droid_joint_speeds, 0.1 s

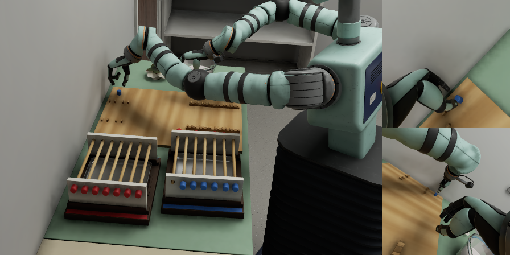R joints 101 29 -81 96 63 -76 112, 553 113 93, 18 22 -96, 94 25 24, 14, tips 13 26 105, 20 53 105, 6 53 105. L joints 81 30 -36 46 54 -94 82, 744 238 56, 0 0 -100, -87 -50 -1, 14, tips 12 -21 105, 13 -58 106, 6 -37 62. Torso joints 195. Base. Camera -315 1404 890, 45 -71 -54, -82 -56 4

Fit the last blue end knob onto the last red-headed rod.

[0.00, 0.00, 0.00, 0.00, 0.00, 0.00, 0.00, 0.82, 0.000, 0.000, 0.000, 0.000, 0.000, 0.000, 0.000, 0.000, 0.000, -0.12, -0.02, -0.04, -0.02, -0.10, 0.19, -0.02, 0.82, 0.000, 0.000, 0.000, 0.000, 0.000, 0.000, 0.000, 0.000, 0.000, 0.000, 0.000, 0.000, 0.00]
